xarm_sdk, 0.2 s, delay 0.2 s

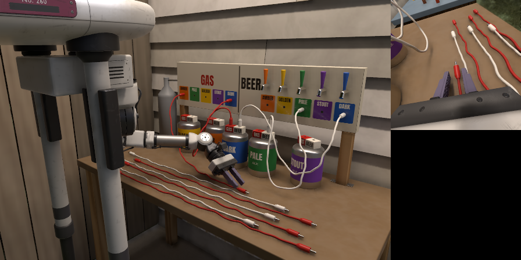R 671 -131 30, -7 -82 -56, -100 8 1, 28. Base. Camera -215 -724 539, 71 65 -27, 67 -74 -1
arm.set_servo_cartesian([670.8, -131.3, 30.3, 179.3, -55.7, -93.9])
arm.set_gripper_position(214)
base.move(0.0, 0.0, 0.0)

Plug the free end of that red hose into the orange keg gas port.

arm.set_servo_cartesian([669.7, -147.2, 14.4, 179.4, -55.7, -93.9])
base.move(-0.1, 0.0, 0.0)
